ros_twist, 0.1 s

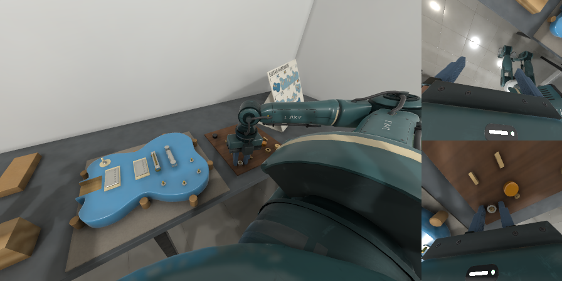R 287 -401 13, 0 0 -100, -55 -84 0, 30. L 279 369 339, 0 0 -100, 0 -100 0, 110. Base. Head -43 39. Camera 92 -59 424, 56 -53 -63, -69 -73 0

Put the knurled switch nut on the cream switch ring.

right_twist: {linear: {x: 0.001, y: -0.002, z: -0.003}, angular: {x: 0.00, y: 0.00, z: 0.00}}
right_gripper: {position: 0.000}
left_twist: {linear: {x: 0.000, y: 0.000, z: 0.000}, angular: {x: 0.00, y: 0.00, z: 0.00}}
left_gripper: {position: 0.110}
cmd_vel: {linear: {x: 0.000, y: 0.000}, angular: {z: 0.00}}
head: {pan: 0.00, tilt: 0.00}
